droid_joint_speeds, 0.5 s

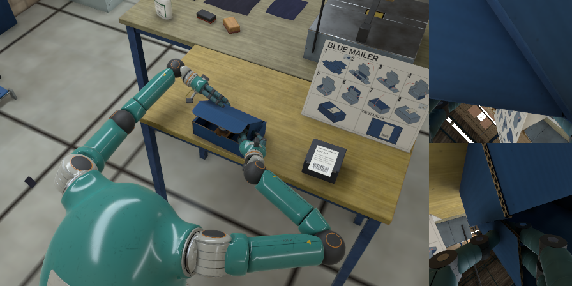R joints 80 74 -45 133 21 -51 -8, 594 -99 895, 83 48 -29, -41 88 26, 0, tips 0 -9 144, 12 7 147, -12 7 147. L joints 94 39 -18 51 -67 85 70, 674 55 898, -4 -96 -29, 65 19 -74, 92, tips 0 55 146, 12 -54 147, -12 -53 147. Torso joints 299. Base. Camera -284 -489 1976, 55 34 -77, 51 -86 -1

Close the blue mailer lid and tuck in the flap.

[-0.02, 0.04, 0.04, 0.14, 0.00, -0.09, 0.04, 0.77, 0.000, -0.044, 0.001, 0.000, 0.040, 0.002, 0.000, 0.044, 0.001, -0.01, 0.00, 0.00, 0.02, 0.00, -0.01, 0.01, 0.27, 0.000, 0.000, 0.000, 0.000, 0.000, 0.000, 0.000, 0.000, 0.000, 0.000, 0.000, 0.000, 0.000]
